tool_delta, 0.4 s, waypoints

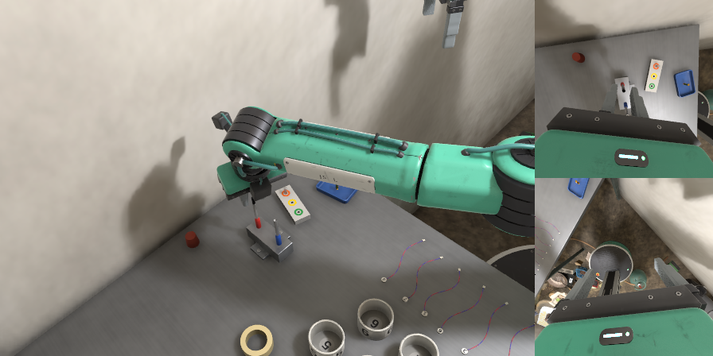R 268 519 838, 0 100 0, -7 0 100, 110. L -105 687 588, -13 95 27, 91 1 41, 24. Camera 818, -8 73 67, 99 11 0

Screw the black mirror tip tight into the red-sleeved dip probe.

R499500500 L501519442500500500546
